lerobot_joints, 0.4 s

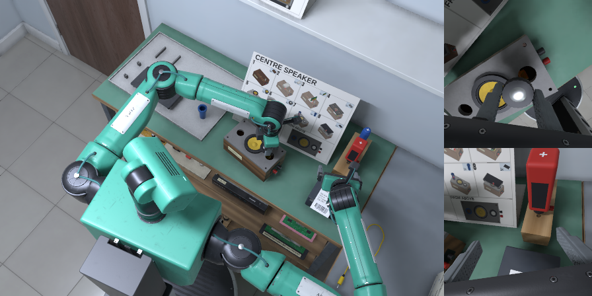R joints 97 101 -99 133 -116 44 31, 496 -440 171, 75 14 -65, 19 -98 0, 110. L joints 98 -6 -95 82 -82 86 26, 506 -180 144, 1 1 -100, -88 -48 -1, 45. Torso joints 616. Base. Camera -238 -324 1506, 43 19 -88, 41 -91 1
{"right_j1.pos": 96.6, "right_j2.pos": 101.3, "right_j3.pos": -99.2, "right_j4.pos": 133.1, "right_j5.pos": -116.4, "right_j6.pos": 43.6, "right_j7.pos": 31.1, "right_grip.pos": 100, "left_j1.pos": 98.1, "left_j2.pos": -5.9, "left_j3.pos": -95.0, "left_j4.pos": 81.7, "left_j5.pos": -81.7, "left_j6.pos": 85.7, "left_j7.pos": 25.6, "left_grip.pos": 41, "t1.pos": 616.5, "forward.pos": 0.0, "left.pos": 0.0, "turn_left.pos": 0.0}

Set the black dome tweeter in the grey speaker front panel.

{"right_j1.pos": 96.6, "right_j2.pos": 101.2, "right_j3.pos": -99.2, "right_j4.pos": 133.1, "right_j5.pos": -116.5, "right_j6.pos": 43.7, "right_j7.pos": 31.3, "right_grip.pos": 100, "left_j1.pos": 96.0, "left_j2.pos": -8.9, "left_j3.pos": -96.6, "left_j4.pos": 79.1, "left_j5.pos": -83.2, "left_j6.pos": 83.9, "left_j7.pos": 26.0, "left_grip.pos": 37, "t1.pos": 616.5, "forward.pos": 0.0, "left.pos": -0.2, "turn_left.pos": 0.0}
